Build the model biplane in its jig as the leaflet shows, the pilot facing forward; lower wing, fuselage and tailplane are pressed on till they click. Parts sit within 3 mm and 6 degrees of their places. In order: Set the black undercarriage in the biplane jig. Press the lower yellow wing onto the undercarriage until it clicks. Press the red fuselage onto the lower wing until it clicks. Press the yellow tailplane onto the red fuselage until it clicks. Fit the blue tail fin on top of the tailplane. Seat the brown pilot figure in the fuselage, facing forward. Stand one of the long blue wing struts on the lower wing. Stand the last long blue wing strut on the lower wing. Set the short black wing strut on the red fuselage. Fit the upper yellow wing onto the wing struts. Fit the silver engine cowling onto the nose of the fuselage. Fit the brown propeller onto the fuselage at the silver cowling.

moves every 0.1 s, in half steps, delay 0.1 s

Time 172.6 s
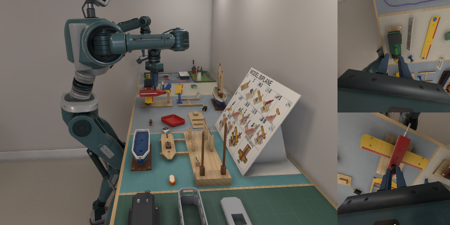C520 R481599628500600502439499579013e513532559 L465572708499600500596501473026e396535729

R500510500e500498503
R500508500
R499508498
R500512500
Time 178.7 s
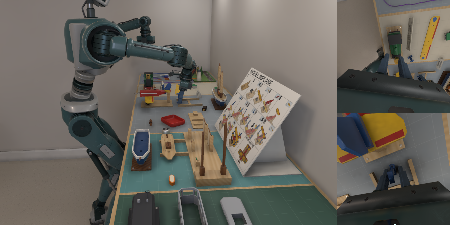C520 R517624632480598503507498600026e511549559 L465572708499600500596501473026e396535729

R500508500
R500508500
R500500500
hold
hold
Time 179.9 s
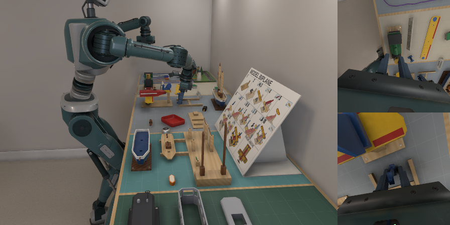C520 R517625632480598503508498600019e510550559 L465572708499600500596501473026e396535729

R500498500500500500493
hold
R500500500500500500495
hold
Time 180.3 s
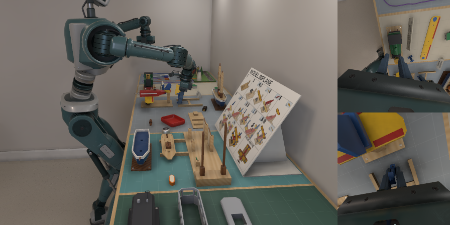C520 R517625632480598503508498600014e511550559 L465572708499600500596501473026e396535729

R500500500500500500495
R500500500
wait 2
R500484500
R500464500
R500434500
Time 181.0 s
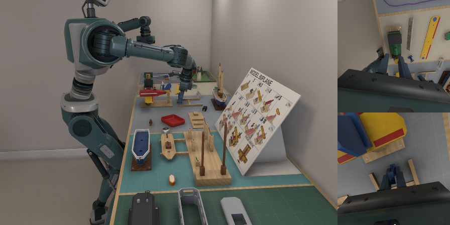C520 R517624632480598503508498600013e511549558 L465572709499600500596501473026e396535729

R499410498500498500500
R496396495e510444480
R491394492500496500500e508440481
R481406482498494501500e506450478
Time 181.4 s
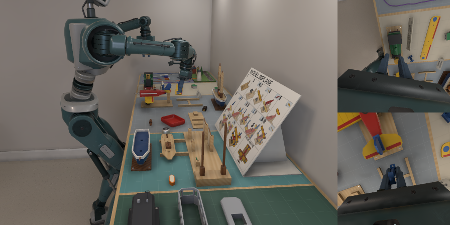C520 R516603631480598503507498600013e513537554 L465572709499600500596501473026e396535729

R467428473498494501500e506462468
R445464461498492501500e503480458
R426496453498490501500e502494453
R417522450498490501500e502506456
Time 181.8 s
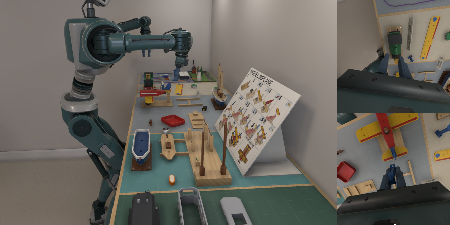C520 R507591624480598502502499600013e514531545 L465572709499600500596501473026e396535729

R412538451498492501500
R410548451498492501500
R412550454500494500500
R420546461500496500500
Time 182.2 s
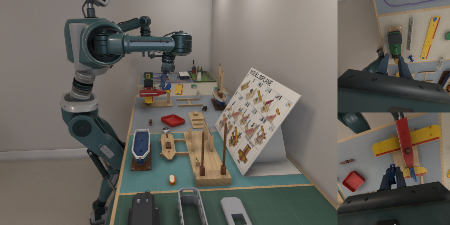C520 R490598614479598500496499600013e514535540 L465572709499600500596501473026e396535729

R431540465498496501500e498516497
R451528475498496501500
R471516485
R487508492
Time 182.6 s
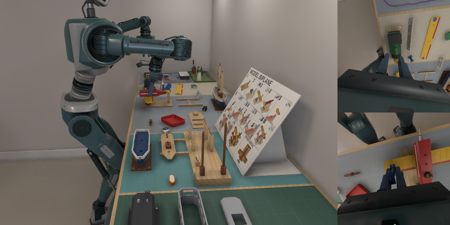C520 R475606607479598499493500600013e513539537 L465572709499600500596501473026e396535729

hold
hold
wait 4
R500502500500500497500
R500508500
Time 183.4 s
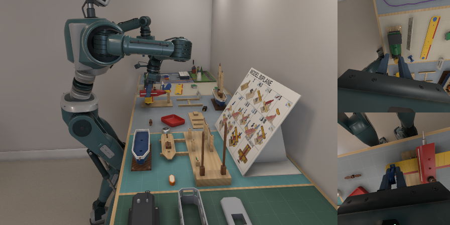C520 R473607606479598499493500600013e513539537 L465572708499600500596501473026e396535729

R498512501502500499500
R500512500
R500510500
R501508502
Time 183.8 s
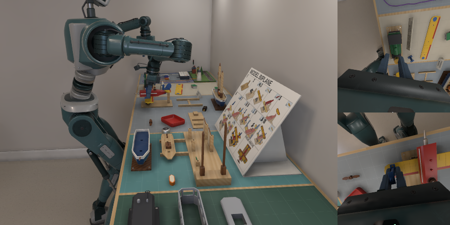C520 R473610606480598500492499600013e513541537 L465572708499600500596501473026e396535729

R501508502
R500508500
R499506498
R500506500
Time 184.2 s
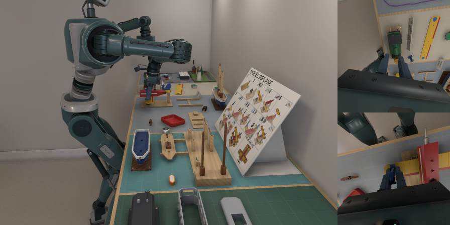C520 R473611606480598500492499600013e513541538 L465572708499600500596501473026e396535729

R500506500
R500504500
R500502500
hold
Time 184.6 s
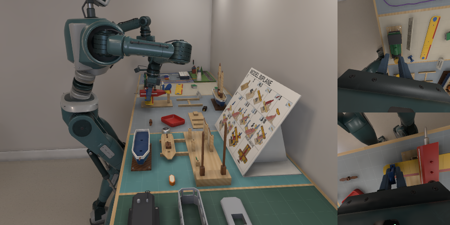C520 R473612606480598500492499600013e513542538 L465572708499600500596501473026e396535729

hold
hold
R500496500
R500490500
R500486500
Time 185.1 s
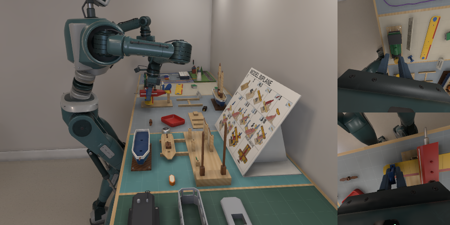C520 R473612606480598500493499600013e513542537 L465572709499600500596501473026e396535729

R500488500
hold
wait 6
R500500500500502500500
R499500498
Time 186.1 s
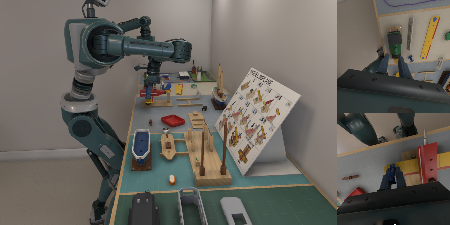C520 R473610606480598500493499600013e513541537 L465572708499600500596501473026e396535729

R500502497502502499500
R500504497
R500506500
R500508500
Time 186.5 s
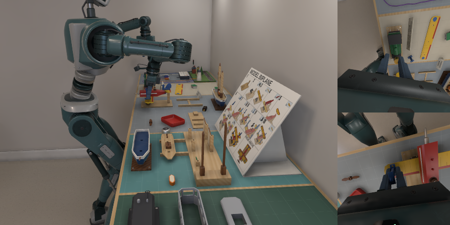C520 R473610606481598501494498600013e513541536 L465572708499600500596501473026e396535729

R500508500
R500508500
R500506500
hold
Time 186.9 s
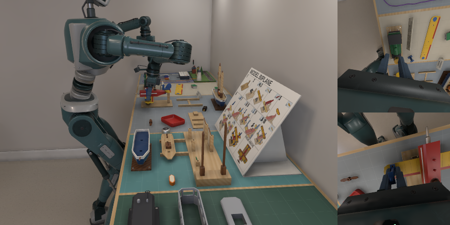C520 R473612606481598501494498600013e513542537 L465572708499600500596501473026e396535729

R500502500
hold
hold
hold
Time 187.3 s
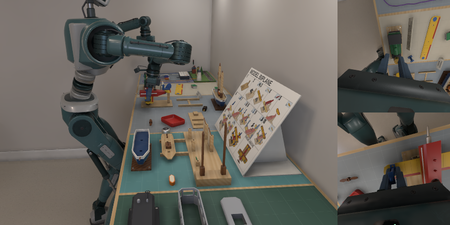C520 R473612606481598501494498600013e513542537 L465572708499600500596501473026e396535729

R500500500500502500513
hold
hold
hold
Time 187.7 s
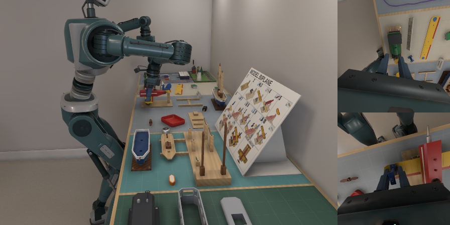C520 R473612606481598501495498600026e513542536 L465572708499600500596501473026e396535729

hold
hold
R500486500 L507504492500508500520
R500468500 L517508482500518500500
R500440500 L533516465500532500500
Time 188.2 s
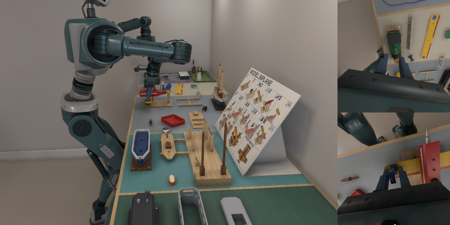C520 R473610606481598501495498600026e513542536 L466572707499600500595500469034e397535729

R500418497500498500500 L546524452500546500500
R504418495 L554532442500554500500
R509430488 L557540436500558500500
R526444468499500498500e493460455 L557548436502560499500
